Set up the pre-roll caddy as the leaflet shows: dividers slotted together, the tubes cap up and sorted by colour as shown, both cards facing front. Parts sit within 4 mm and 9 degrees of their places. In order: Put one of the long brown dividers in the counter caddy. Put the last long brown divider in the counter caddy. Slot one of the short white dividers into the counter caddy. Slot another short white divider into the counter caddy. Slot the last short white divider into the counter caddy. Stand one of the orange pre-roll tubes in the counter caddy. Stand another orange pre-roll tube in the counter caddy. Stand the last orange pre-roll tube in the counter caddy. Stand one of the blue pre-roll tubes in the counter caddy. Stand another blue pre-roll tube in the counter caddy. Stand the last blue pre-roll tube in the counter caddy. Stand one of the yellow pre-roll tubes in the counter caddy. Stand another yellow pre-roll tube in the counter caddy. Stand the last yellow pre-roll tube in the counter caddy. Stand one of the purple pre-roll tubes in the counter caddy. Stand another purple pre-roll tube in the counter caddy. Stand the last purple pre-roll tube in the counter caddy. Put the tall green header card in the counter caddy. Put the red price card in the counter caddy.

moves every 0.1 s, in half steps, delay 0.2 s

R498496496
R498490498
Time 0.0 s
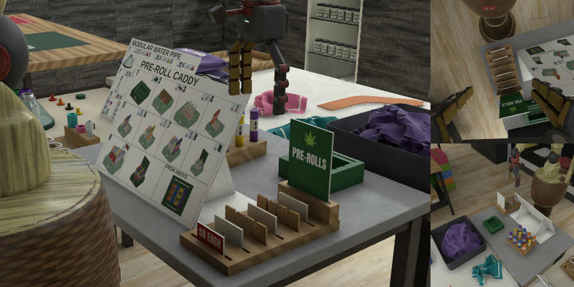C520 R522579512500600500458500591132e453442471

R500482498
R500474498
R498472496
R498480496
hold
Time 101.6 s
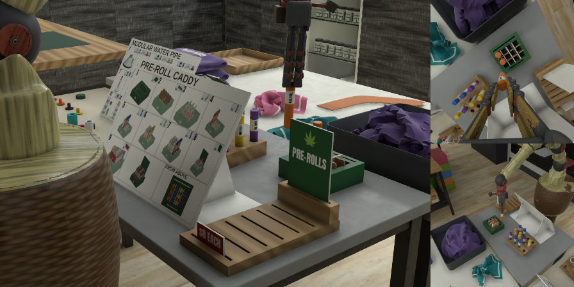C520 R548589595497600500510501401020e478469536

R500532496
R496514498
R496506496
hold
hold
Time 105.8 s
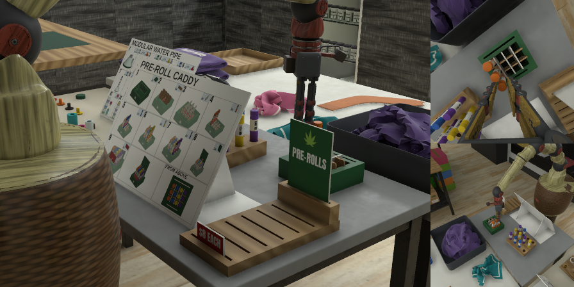C520 R553615593498600500510500401027e487482541

R478444522500514500500
R461452547500518500500
R446466569500520500500
R436480583500520500500
R436486587500520500500
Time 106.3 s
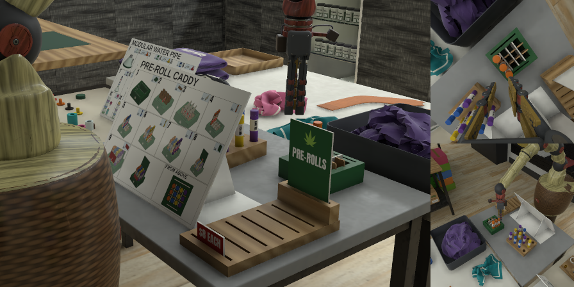C520 R547604600498600500500500400034e482477541

R434492583500520500500
R434494583500520500500
R434498583500518500500
R434504581502518500500
R442518571502520500500
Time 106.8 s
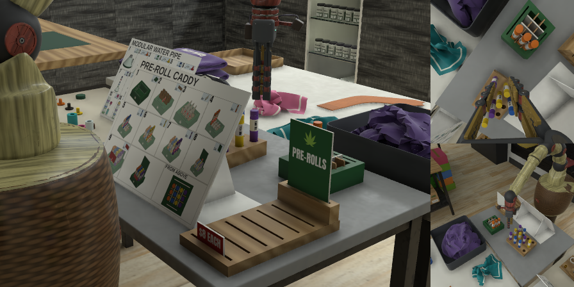C520 R532602621499600500483500401034e473478552

R453530557502520500500
R473534533500516500500
R490528510
R498516498502504500500
R500506494
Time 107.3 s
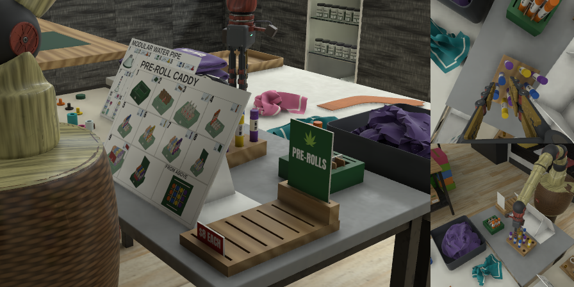C520 R518609639500600499466499406034e468485563

hold
hold
hold
R500506496
R500516496
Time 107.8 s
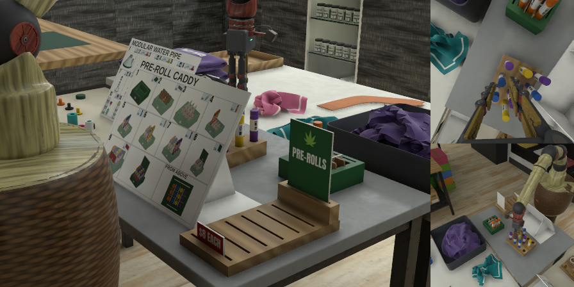C520 R518611638500600500465500406034e468486563

R500522494
R500520496500500500481
R498514496
hold
R498498498
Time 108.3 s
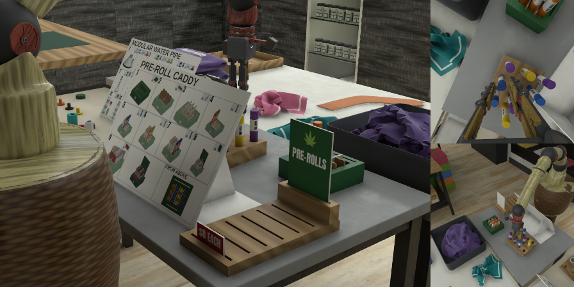C520 R519616638500600499465499406034e469489564

hold
hold
hold
hold
R500494496502500500493
R498482496502500500504
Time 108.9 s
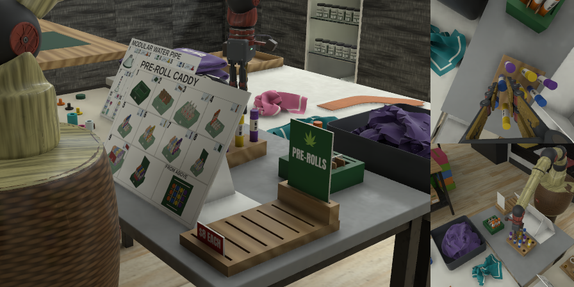C520 R519617638500600500465499406020e469489565

R498466496
R498444498
R498430498
R500432498
R500446496
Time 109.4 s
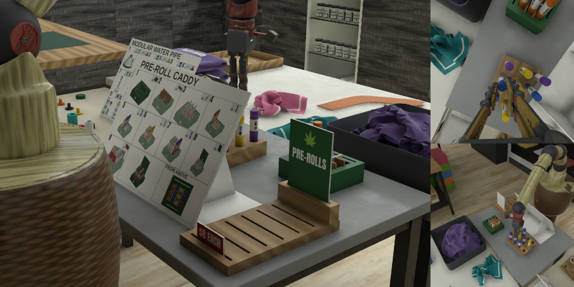C520 R519609638500600501465501406020e468486563

R500466496
R500478498
hold
R498494498
hold
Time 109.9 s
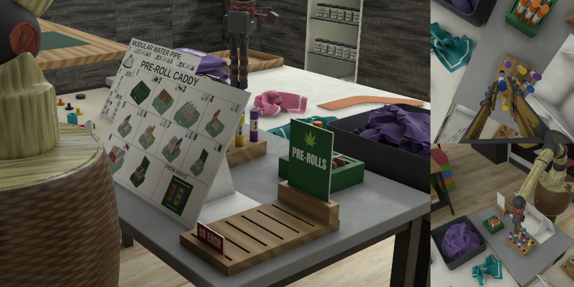C520 R519599638500600500465500406020e467480560

hold
R498484496
R502466494
R508440488
R518422478
R537418465
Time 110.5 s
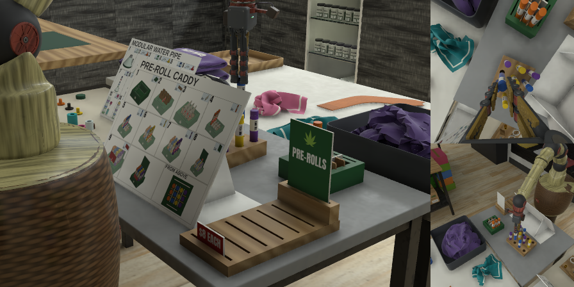C520 R519595638500600500465500406020e466479559

R553430451498500500500
R567452439
R574470434498500498500
R576482432
R576486430
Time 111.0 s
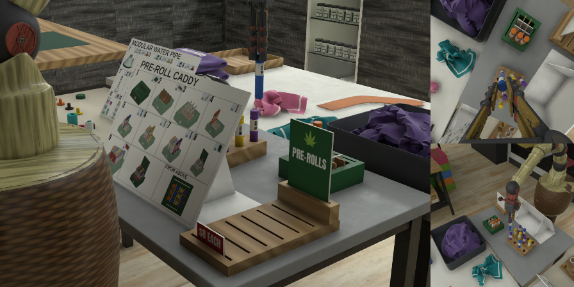C520 R532579627500600500465500406020e468472551

R576490430
R578490430
R578494430
R576500430
R570514434500500498500
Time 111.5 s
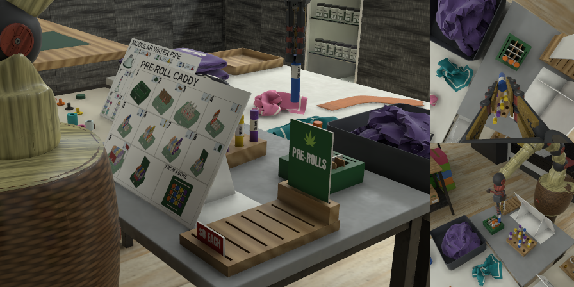C520 R551576611500600500465500406020e477472543

R559528441
R537550461
R516564480
R504574494
R498574498
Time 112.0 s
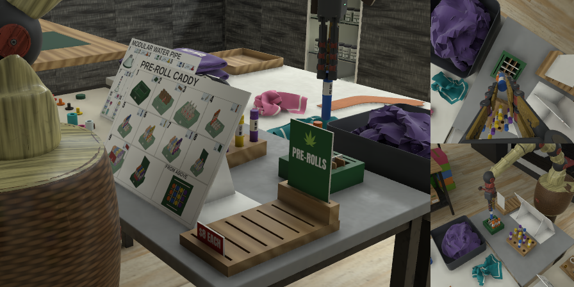C520 R568585595500600500465500406020e487477538

R496556498
R498532496
R498512496
R498506496
hold
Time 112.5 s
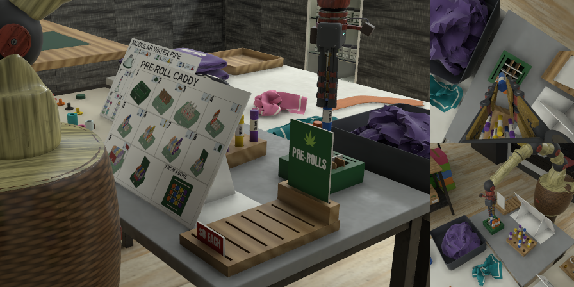C520 R569600596501600500465500406020e491484540

hold
hold
R498496496
hold
hold
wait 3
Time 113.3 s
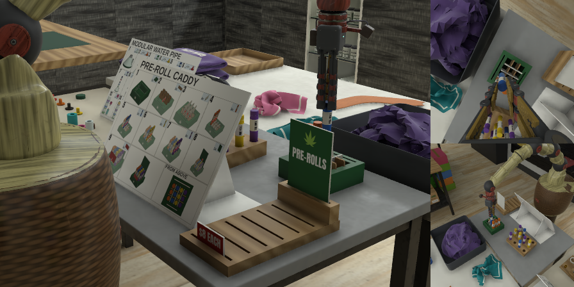C520 R569601595501600500465500406020e491484540

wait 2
R498500500
R498506500498500498500
R498514500
R498518498
R500528496
R502538496
R502542496
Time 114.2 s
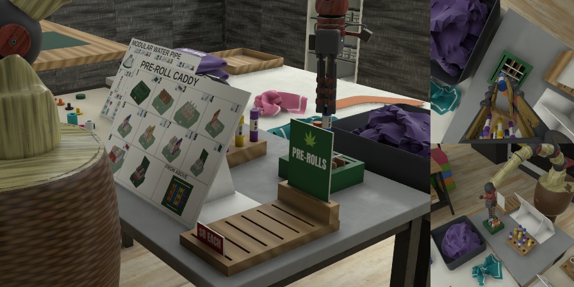C520 R568604596502600498465499406020e491486541

R500538496
R498528496
R498518496
hold
hold
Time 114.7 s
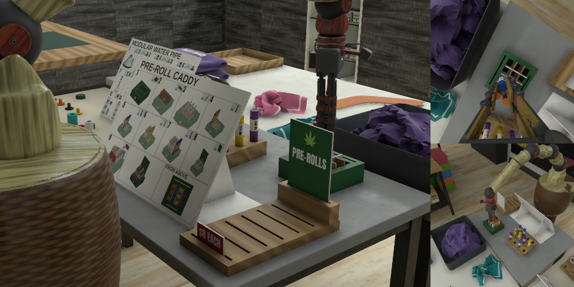C520 R569614596502600498465499406020e494492543

Re514512508
hold
hold
R498498498500500500514
R498498498500500500507
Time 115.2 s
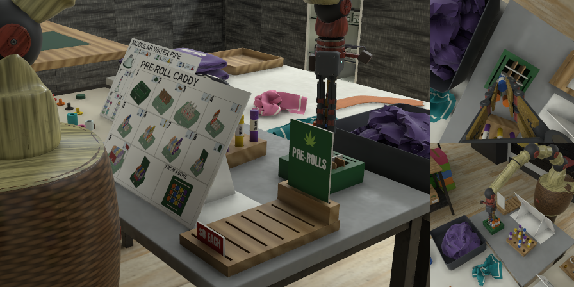C520 R569616596502600499465499406020e494492543

hold
hold
hold
hold
R498494496
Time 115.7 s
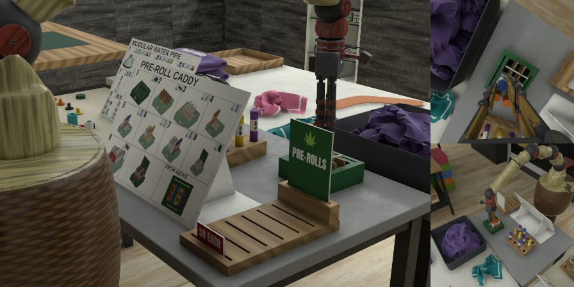C520 R569616596502600498465499406028e494492543

hold
hold
hold
R498484498
R498468498500498500507
R490452500
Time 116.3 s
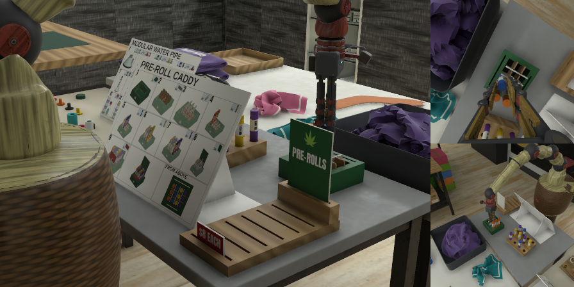C520 R569616596502600499465499406027e494492543

R474446503502496500500
R446450515502494500500
R421462522500492502500
R405478528498492502500
R403486532500492502500
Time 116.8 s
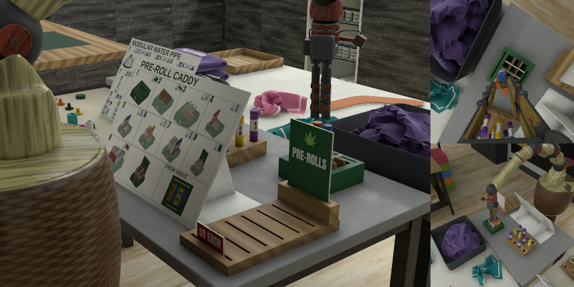C520 R564605598502600500468500405033e489483542

R401492532500492502500
R401494530500492502500
R401494528500492502500
R401494528502490502500
R401494530502490502500
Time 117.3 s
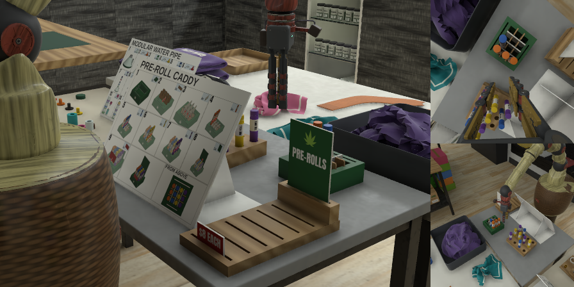C520 R538602606502600499475499403034e475474545

R401496530500492502500
R401502530500494502500
R405510528500494502500
R419520524502492502500
R438532515502492502500
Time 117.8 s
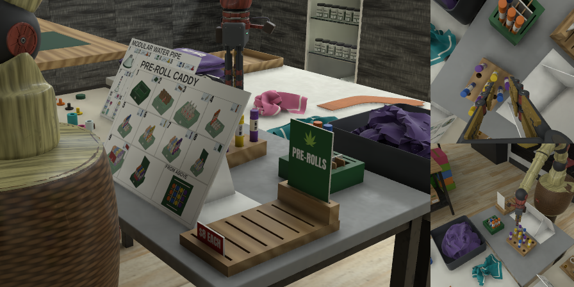C520 R512603614501600499482500402034e462468548

R468534507502494502500
R488526500
R498516498
R498506496
hold
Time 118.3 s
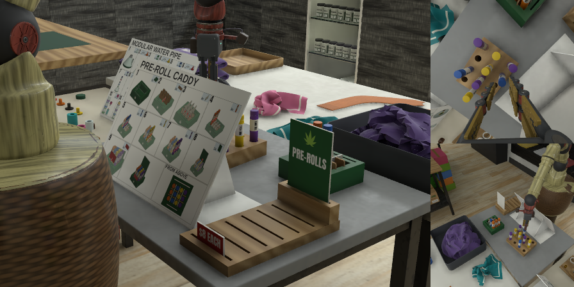C520 R499610619500600500488500401034e458470552

R498496496500500500500
hold
hold
R500496498
hold
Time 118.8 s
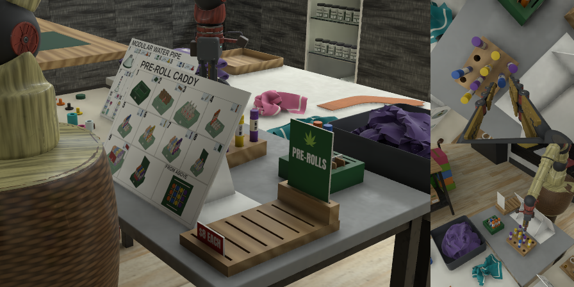C520 R499612619500600500488500401034e458471553

hold
R500504498
R500510500
R500516498
R500514498500500500481
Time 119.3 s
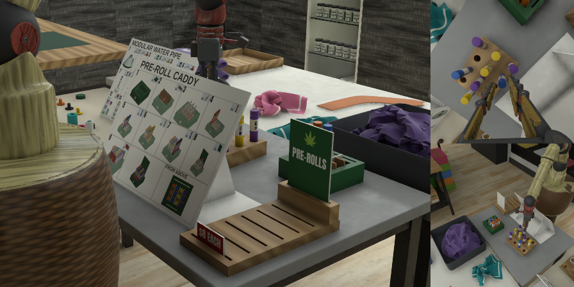C520 R499613619500600500488500401034e458471553

R498510496
R498502498
hold
hold
hold
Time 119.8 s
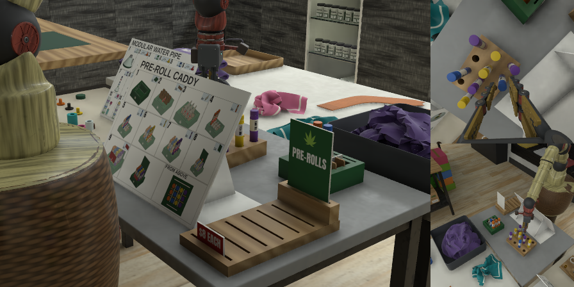C520 R499616619500600500488500401033e459473555

hold
hold
R500494498
R500484498500500500493
R498468496500500500504
R498444496
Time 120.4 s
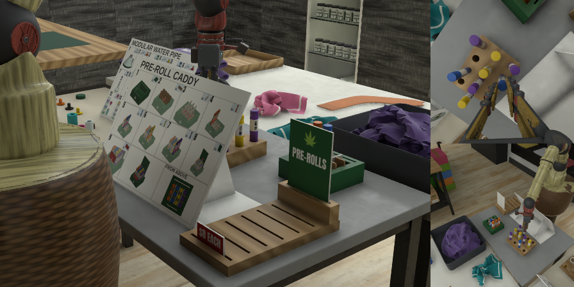C520 R499616619500600500488500401020e459473555

R498430496
R500432498
R498448498
R500466498
R500480498
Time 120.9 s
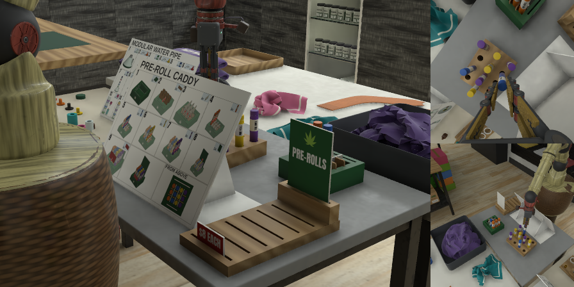C520 R499602619500600500488500401020e456467550

hold
hold
hold
R498480496
R504462494
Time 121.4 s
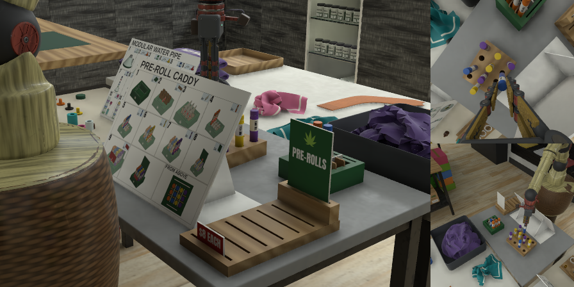C520 R499599619500600499488499401020e455465548

R520438486
R543424477
R567430467
R587450458500500500500
R597472454
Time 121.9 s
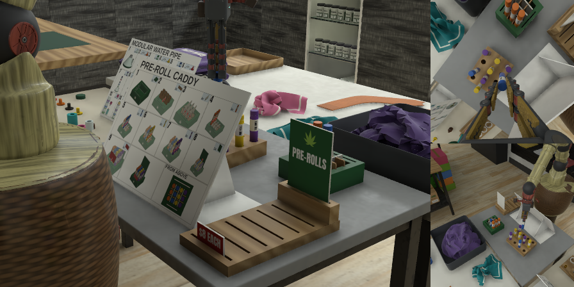C520 R505586616500600500488500401020e455460543

R601482454
R601488452
R601488450
R601490450
R601492450
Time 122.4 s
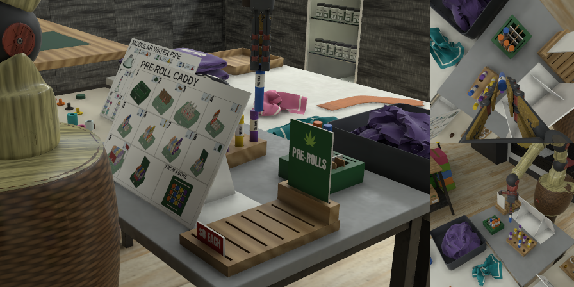C520 R532580605499600500488500401020e465461538

R601500452
R597508454
R577528462
R553546471
R524568485
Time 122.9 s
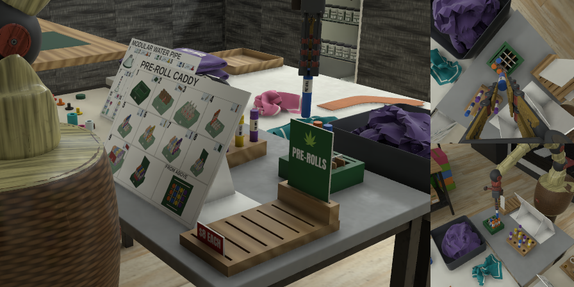C520 R558581593499600500488500401020e480469535

R504578494
R496566498
R496544498
R498520498
R496508496
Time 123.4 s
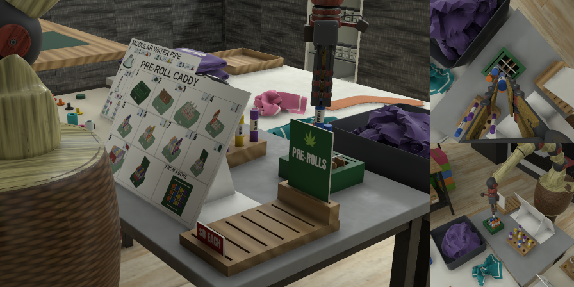C520 R564598591500600500488500401020e487478537

R498500498
hold
hold
hold
hold
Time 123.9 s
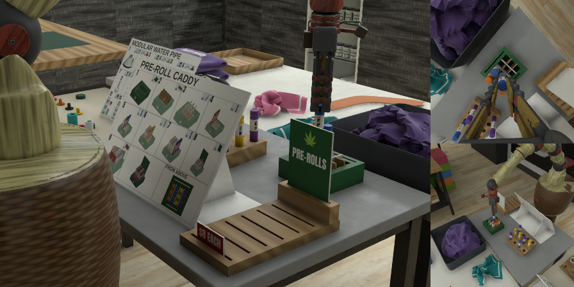C520 R563601591500600500488500401020e488479537

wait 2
R498498498
R498502500
R498510500
R498518498
R498528496
R498536496
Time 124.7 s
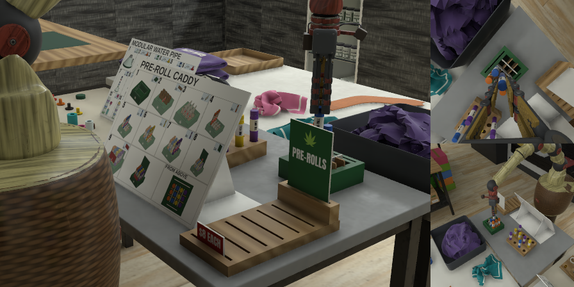C520 R563603591500600500488500401020e488480538

R498534496
R498526498
R498516498
R498514498
R498514496
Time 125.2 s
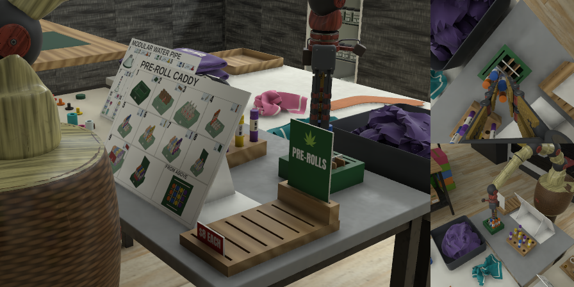C520 R563611591500600500488500401020e491485539

R498514496
R498508496
hold
hold
R498498498500500500514
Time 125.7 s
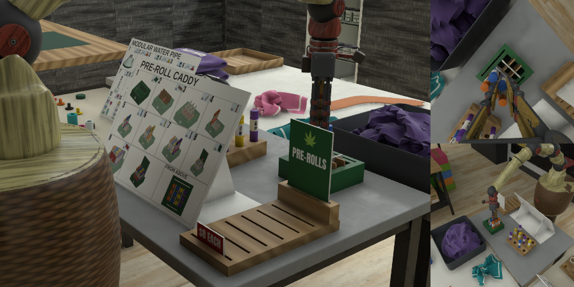C520 R563615591500600500488500401020e492487540

R498498498500500500507
hold
hold
hold
hold
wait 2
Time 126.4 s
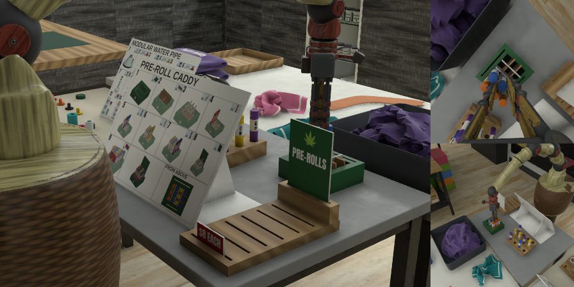C520 R563615591500600500488500401027e492487540

hold
R500482496
R498466498500500500507
R490450506
R478446518
R459450541
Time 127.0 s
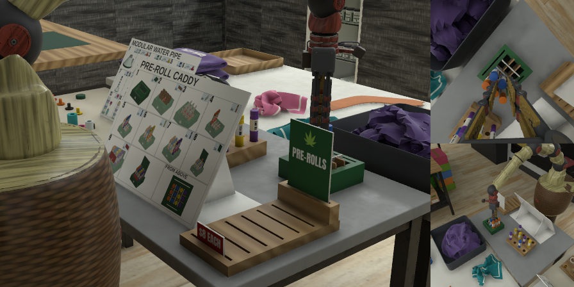C520 R563611591500600500488500401027e491485539

R441464561
R430480572
R426488574
R426492574
R426492572
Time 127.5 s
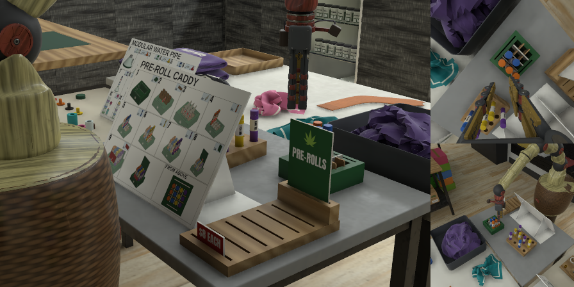C520 R550602606501600499488500401034e482479544

R426494572
R426494572
R426494574
R426496574
R426500574
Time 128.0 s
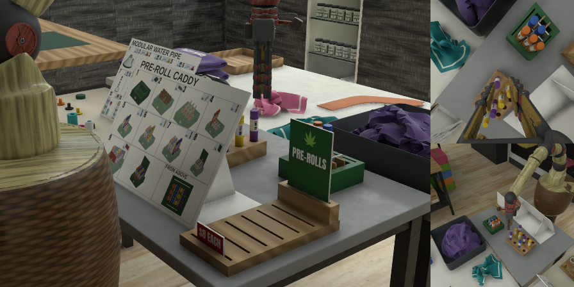C520 R530601626500600499488499401034e473480554

R428506572
R439520561
R451532547
R471534525
R488526508
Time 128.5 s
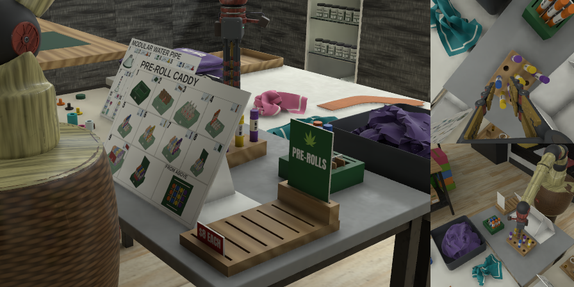C520 R512605645500600499488499401034e464484564

R500516496
R500506496
hold
hold
hold
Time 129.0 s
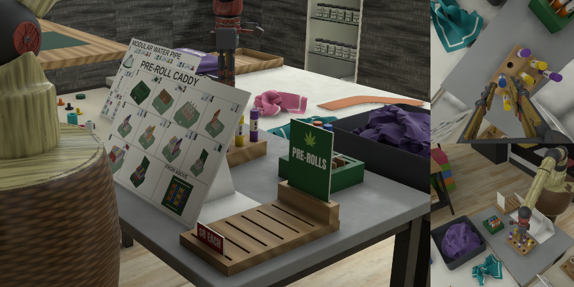C520 R510611647500600500488500401034e464489568

hold
R500496496
hold
hold
hold
R498504496
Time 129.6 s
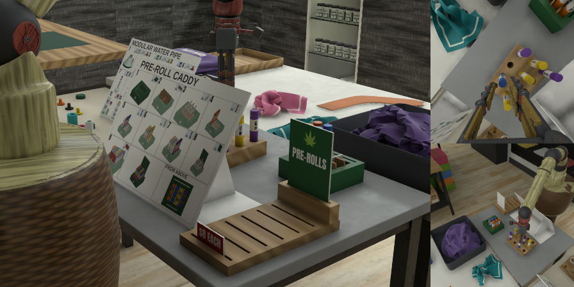C520 R510611647500600500488500401034e464489568

R500512494
R500518494
R500516496500500500481
R498510496
R498504498
Re508506510
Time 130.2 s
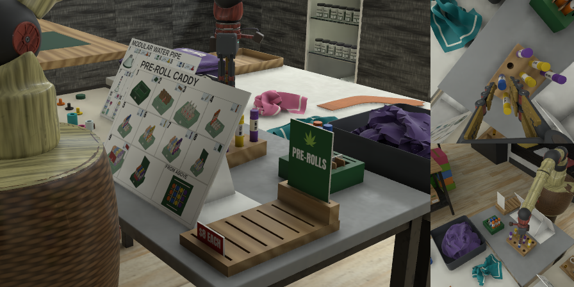C520 R510615647500600499488499401034e464491569

hold
hold
hold
hold
R498494496
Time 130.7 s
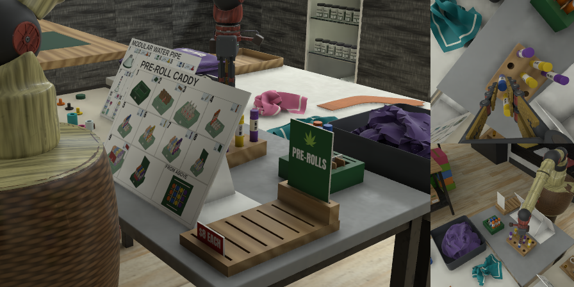C520 R510616647500600500488500401021e465491569

R498482496502500500493
R498466496502500500504
R500444496
R498430496
R498432498
